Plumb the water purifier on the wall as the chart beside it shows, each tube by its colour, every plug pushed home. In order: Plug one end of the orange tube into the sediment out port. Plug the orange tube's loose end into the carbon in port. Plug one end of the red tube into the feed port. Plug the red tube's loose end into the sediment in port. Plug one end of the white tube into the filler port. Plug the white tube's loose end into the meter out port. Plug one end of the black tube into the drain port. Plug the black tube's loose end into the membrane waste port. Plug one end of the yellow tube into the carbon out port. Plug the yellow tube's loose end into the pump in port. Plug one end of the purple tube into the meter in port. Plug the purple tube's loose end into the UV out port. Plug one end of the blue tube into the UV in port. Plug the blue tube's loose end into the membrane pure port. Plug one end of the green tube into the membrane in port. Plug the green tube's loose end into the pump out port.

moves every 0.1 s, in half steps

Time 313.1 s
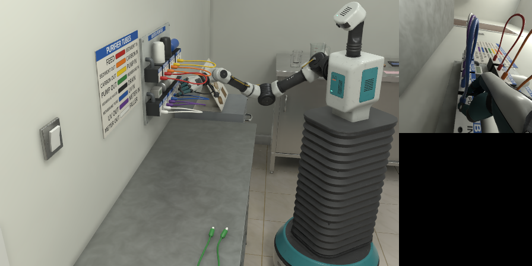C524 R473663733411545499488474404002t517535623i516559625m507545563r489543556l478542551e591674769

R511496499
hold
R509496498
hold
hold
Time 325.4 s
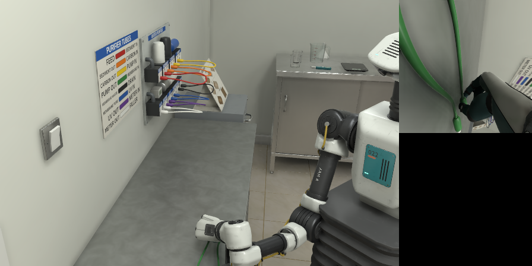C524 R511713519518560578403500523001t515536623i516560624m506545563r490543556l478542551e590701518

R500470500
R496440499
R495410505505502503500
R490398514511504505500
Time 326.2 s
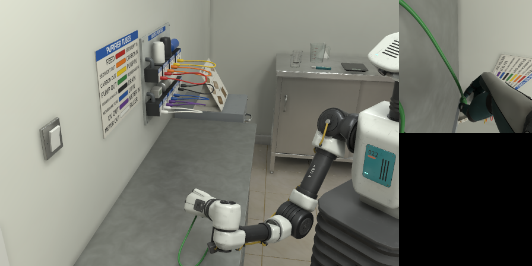C524 R501688524516552584405486526001t515536623i516560624m506545563r490543556l478542551e576696516

R456372456472488512500
R466366454468484511500
R476362457469482509500
R481360460471480509500
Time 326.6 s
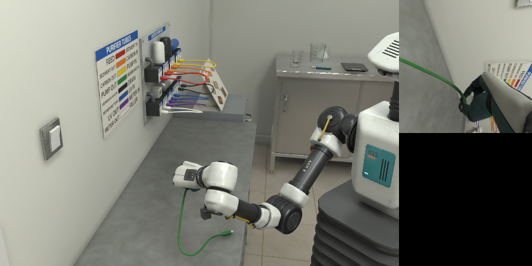C524 R492662514504569572403485520001t515536623i516560624m506545563r490543556l478542551e564682505

R488360466472476512500
R495360470474476514500
R504362474476474514500
R509370480480476514500
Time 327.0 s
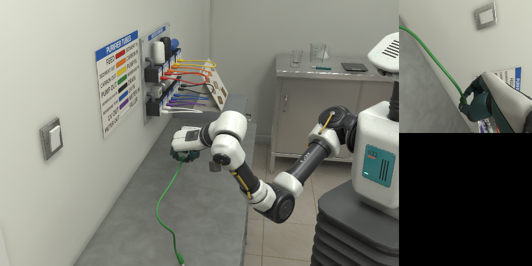C524 R489635507486581557402479507001t515536623i516560624m506545563r490543556l478542551e555665496

R512382485482478514500
R515400489486480513500
R516420494491484512500
R513438497493488511500
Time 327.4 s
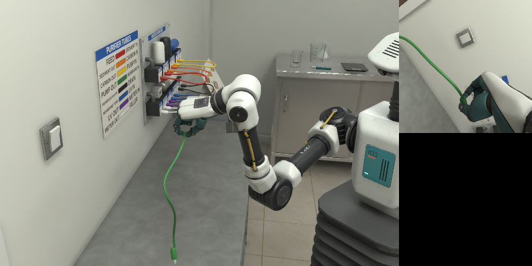C524 R491614504472585545405471495001t515536623i516560624m506545563r490543556l478542551e552652491

R509464498
R506486500498498501500
hold
hold
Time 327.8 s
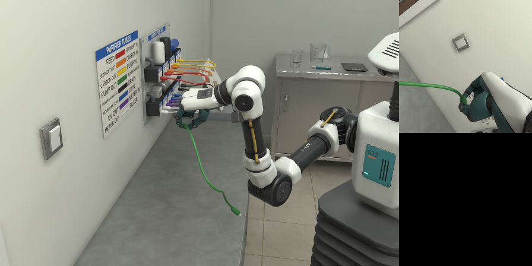C524 R492610504469585543405468493001t515536623i516560624m506545563r490543556l478542551e551649490

hold
hold
hold
hold
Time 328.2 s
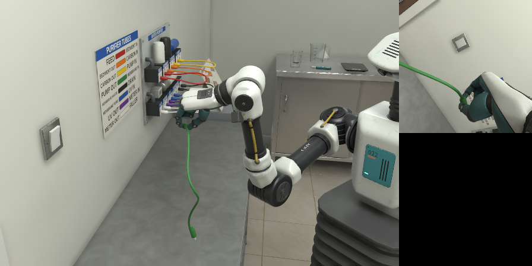C524 R492610504469585543405468493001t515536623i516560624m506545563r490543556l478542551e551649490

hold
hold
hold
B499499500
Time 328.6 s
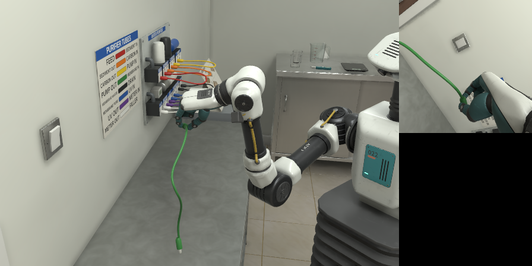C524 R492610504469585543405468493001t515536623i516560624m506545563r490543556l478542551e551649490

B498497499
B496494497
B493490496
B490487494
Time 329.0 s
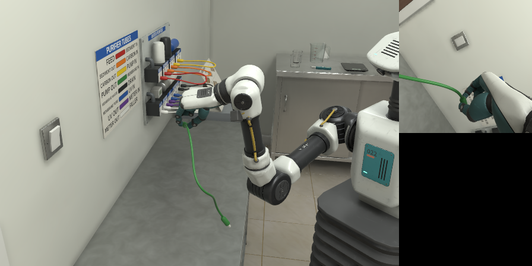C524 R492610508469585543405468494001t515536623i516560624m506545563r490543556l478542551e551649494

B489485493
B487482492
B485479491
B482476490
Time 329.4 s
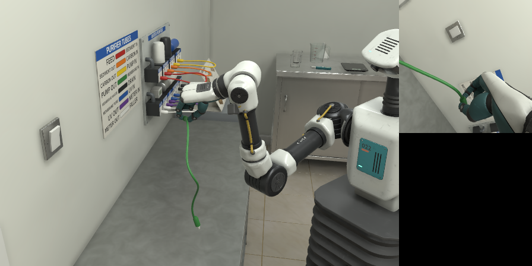C524 R491610521470585544405468496001t515536623i516560624m506545563r490543556l478542551e550649506

B480474489
B479471488
B477469486
B475467485
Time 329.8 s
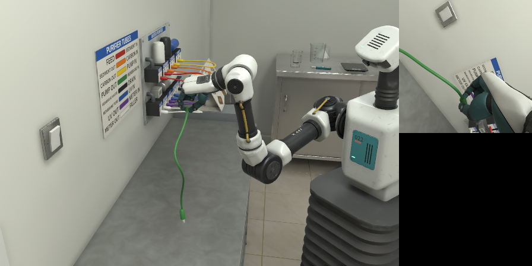C524 R492610541472585545405468499001t515536623i516560624m506545563r490543556l478542551e550649524

B474465485
B473463484
B471461483
B470460482
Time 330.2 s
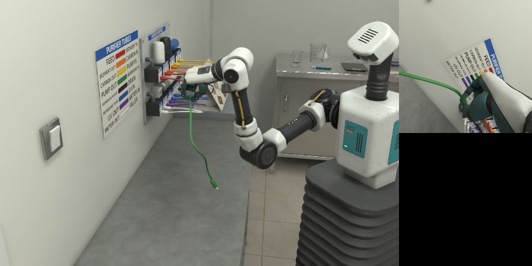C524 R493610568474585546405468504001t515536623i516560624m506545563r490543556l478542551e550649548

B469458482
B468458482
B467456481
B467456481
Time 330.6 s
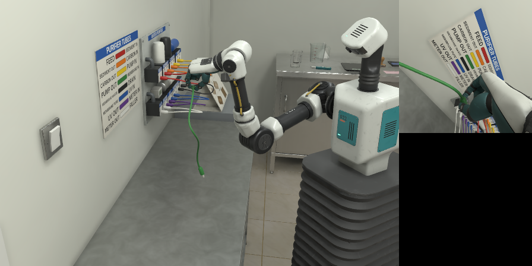C524 R496610599476585547406468509001t515536623i516560624m506545563r490543556l478542551e552649575

B466455480
B466455480
B467455480
B466455481
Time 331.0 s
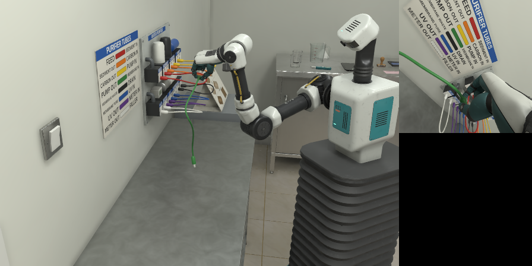C524 R501610631479585549406468515001t515536623i516560624m506545563r490543556l478542551e556649604

B466456481
B467456481
R505496497 B467456481
B468457481
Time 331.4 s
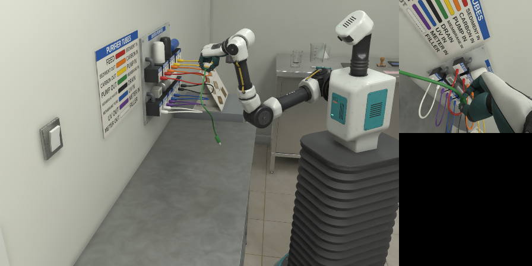C524 R508610662482585550407468520001t515536623i516560624m506545563r490543556l478542551e562649632

B469459482
B470460482
B471460483
B473463484
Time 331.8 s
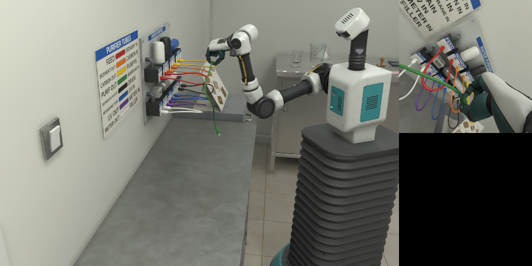C524 R516610691484585551408468525001t515536623i516560624m506545563r490543556l478542551e568649658

B473464485
B475467485
B477469486
B478471487
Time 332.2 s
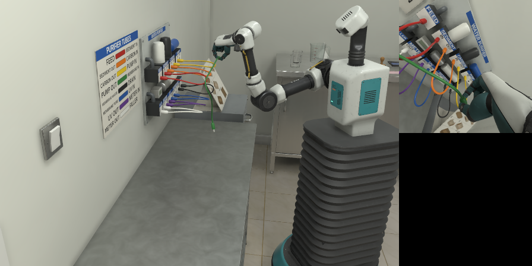C524 R524610714487585551410468529001t515536623i516560624m506545563r490543556l478542551e574649679

B481474489
B482476490
B485479491
B487482492
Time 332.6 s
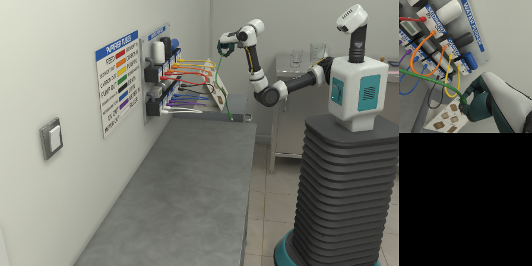C524 R530610731488585552410468531001t515536623i516560624m506545563r490543556l478542551e579649694

B489484493
B490487494
B493490496
B495493497
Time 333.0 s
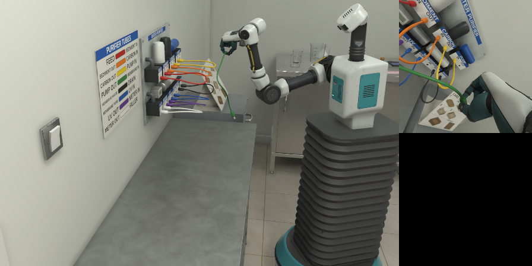C524 R534610740489585552411468533001t515536623i516560624m506545563r490543556l478542551e582649702

hold
hold
hold
hold
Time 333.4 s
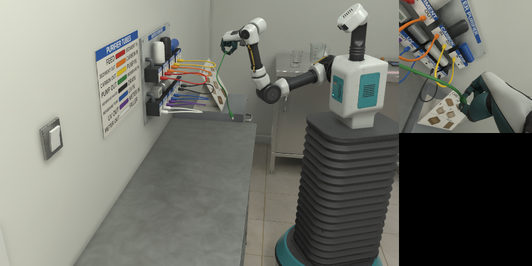C524 R534610740489585552411468533001t515536623i516560624m506545563r490543556l478542551e582649703

hold
hold
hold
R503496497
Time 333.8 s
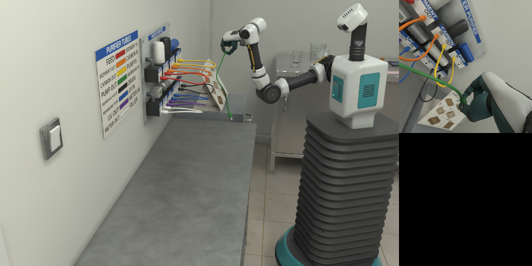C524 R534610741489585552411468533001t515536623i516560624m506545563r490543556l478542551e582649703

R501498494502498499500
R501504494505490495500
R501510494511480490500
R502516492518468486500
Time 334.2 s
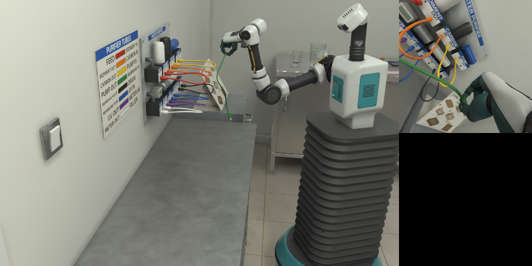C524 R534611740489583555408471526001t515536623i516560624m506545563r490543556l478542551e583651703

R503522488523460483500
R502526486528456480500
R502524486532454481500
R502522486535452484500
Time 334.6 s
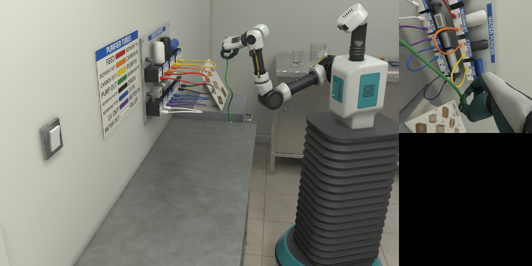C524 R533616738481573565402481492001t515536623i516560624m506545563r490543556l478542551e586657702

R502522486534452486500
R503520486536454487500
R503518486538454489500
R502518486539452491500
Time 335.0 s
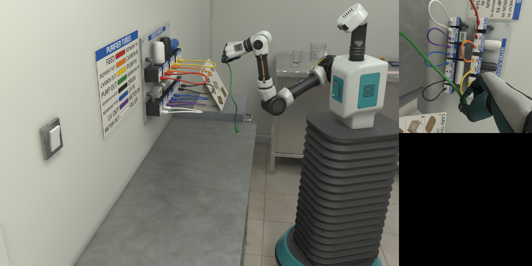C524 R532621736463557573410497456001t515536623i516560624m506545563r490543556l478542551e590664701

R500516485538454495500i508465480
R499516487540454498500
R495516486541454502500
R491516487540452506500
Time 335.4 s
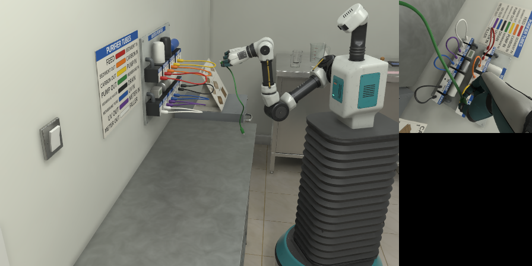C524 R530624734439536570429515431001t515536623i516559624m506545563r490543556l478542551e594672704

R486520488535454509500
R480524489526454511500
R476530488516456510500
R478538490500462502500
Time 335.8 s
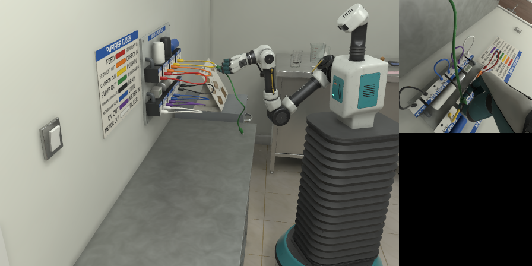C524 R525629730417519552453526416001t515536623i516559624m506545563r490543556l478542551e599683719

R481548493487466493500
R486556497475472483500
R491564502468478471500
R494570507463486460500
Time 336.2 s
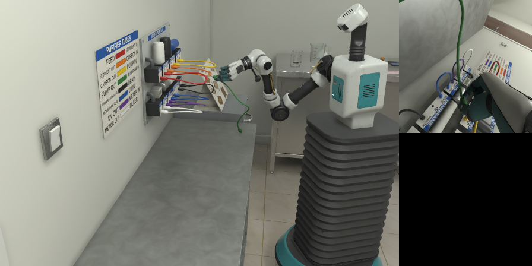C524 R522641729411534531473517405001t516536623i516559624m506545563r490543556l478542551e606686749

R488572515462490453500
R467568533464496454500
R440558549469500459500
R410538554481502477500
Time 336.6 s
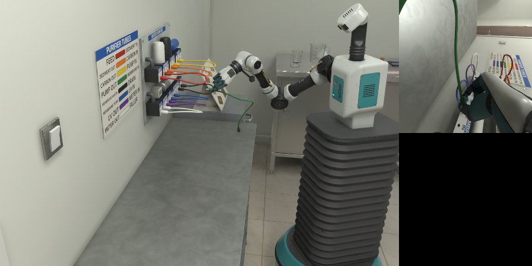C524 R515657735426565516480502402001t516536623i516559624m506545563r490543556l478542551e608677767

R393524549492500490500
R392514537
R401508531500500500500
R420502523
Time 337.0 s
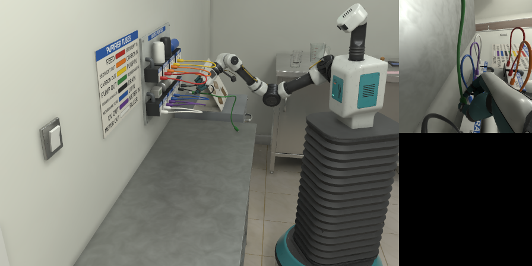C524 R493662743429570513481499402001t516536623i516559624m506545563r490543556l478542551e596670757

R438498517
R454496509502500500500
R468494504
R484494500
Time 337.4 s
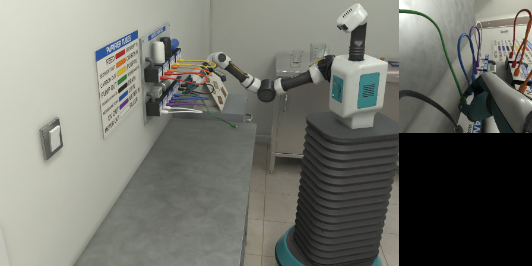C524 R482663745429570513482500402001t516536623i516559624m506545563r490543556l478542551e588662751

hold
hold
hold
hold
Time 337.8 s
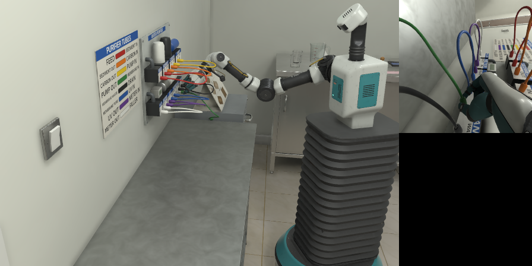C524 R482662745429569513481500402001t516536623i516559624m506545563r490543556l478542551e588661751

hold
hold
hold
hold
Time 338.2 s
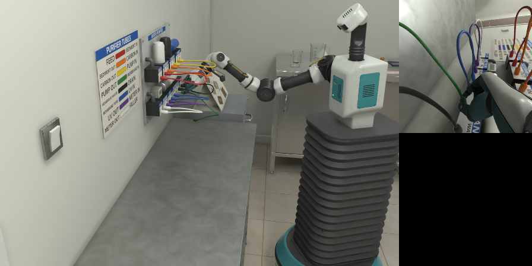C524 R482662745429569513481500402001t516536623i516559624m506545563r490543556l478542551e588661751

hold
Rt504535482
hold
hold
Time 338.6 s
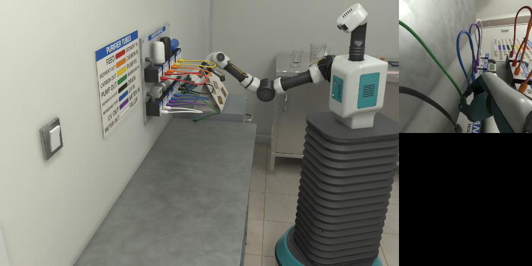C524 R482662745429569513481500402001t516536623i516559624m506545563r490543556l478542551e588661751

hold
hold
hold
hold
hold
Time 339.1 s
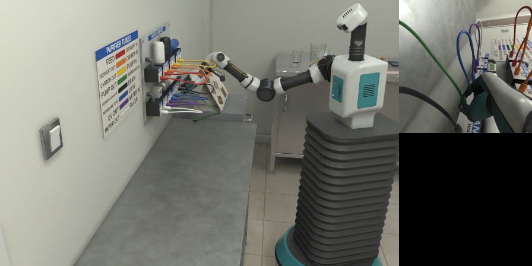C524 R482662745429569513481500402001t516536623i516559624m506545563r490543556l478542551e588661751

hold
hold
R502496499498500500500
R502496500489500501500
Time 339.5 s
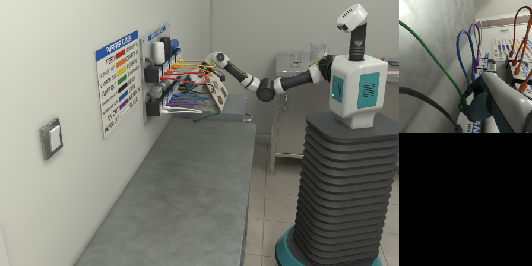C524 R481663745429570512481499402001t516536623i516559624m506545563r490543556l478542551e588661751

R503496503478500505500
R505496503472500505500
R505498503469500507500
R503496503472500505500
